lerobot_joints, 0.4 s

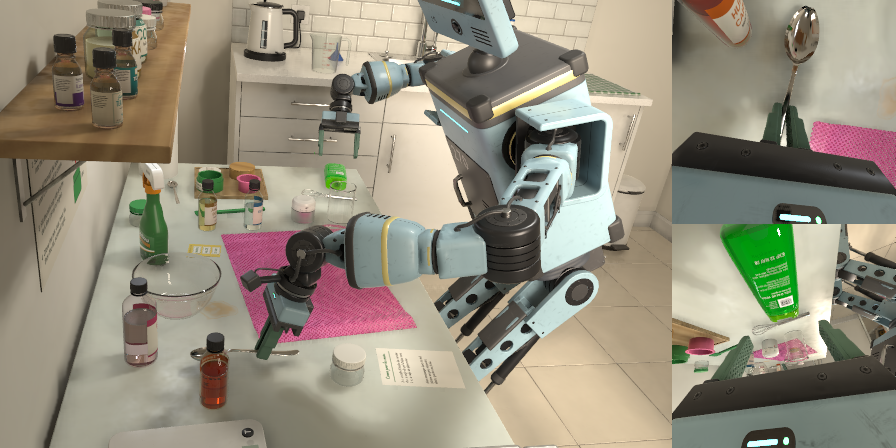R joints 126 109 -112 111 124 -72 -89, 312 -458 99, 11 63 -77, -98 18 1, 92. L joints 106 56 -93 86 71 -60 40, 615 387 33, 33 2 -94, 6 -100 0, 9. Torso joints 374. Base. Camera 743 1284 714, -23 -88 -43, -97 20 10
{"right_j1.pos": 125.8, "right_j2.pos": 108.9, "right_j3.pos": -111.5, "right_j4.pos": 110.5, "right_j5.pos": 124.0, "right_j6.pos": -71.5, "right_j7.pos": -88.8, "right_grip.pos": 84, "left_j1.pos": 106.4, "left_j2.pos": 56.0, "left_j3.pos": -92.6, "left_j4.pos": 86.2, "left_j5.pos": 71.0, "left_j6.pos": -60.3, "left_j7.pos": 39.5, "left_grip.pos": 8, "t1.pos": 374.2, "forward.pos": 0.0, "left.pos": 0.0, "turn_left.pos": 0.0}

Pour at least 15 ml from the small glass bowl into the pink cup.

{"right_j1.pos": 125.8, "right_j2.pos": 108.9, "right_j3.pos": -111.5, "right_j4.pos": 110.5, "right_j5.pos": 124.0, "right_j6.pos": -71.5, "right_j7.pos": -88.9, "right_grip.pos": 84, "left_j1.pos": 116.7, "left_j2.pos": 54.9, "left_j3.pos": -90.5, "left_j4.pos": 88.9, "left_j5.pos": 81.6, "left_j6.pos": -78.3, "left_j7.pos": 37.1, "left_grip.pos": 0, "t1.pos": 374.3, "forward.pos": -0.1, "left.pos": -0.1, "turn_left.pos": 0.0}
